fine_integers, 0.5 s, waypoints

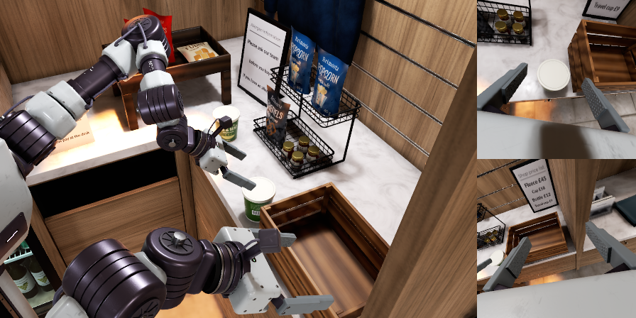R 705 83 351, 66 56 -50, 64 -77 0, 104. L 497 438 177, 64 37 -67, 50 -86 0, 104. Camera 721 -264 868, -24 71 -66, 95 33 0
70518,8309,35060,-23102,-8431,-13348,10400,49724,43824,17674,-25984,-6991,-11577,10353

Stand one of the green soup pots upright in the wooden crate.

70519,8358,35066,-23098,-8431,-13357,10400,52599,45111,10059,-25988,-6994,-11582,10353
